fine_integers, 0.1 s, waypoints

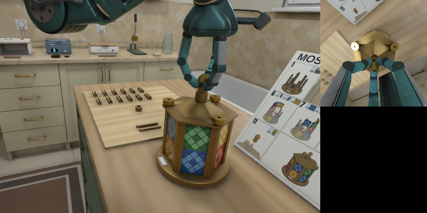R 367 -409 205, 6 -1 -100, -100 -7 -5, 10, tips 0 -12 152, 12 7 152, -12 7 151. Base. Camera -7 -637 324, 68 63 -39, 70 -71 7
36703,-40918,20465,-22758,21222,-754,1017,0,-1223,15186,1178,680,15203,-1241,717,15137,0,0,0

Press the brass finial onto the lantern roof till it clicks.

36769,-40899,19975,-22833,21286,-796,0,0,96,14481,-829,-374,13999,769,-189,13932,-10,0,-5
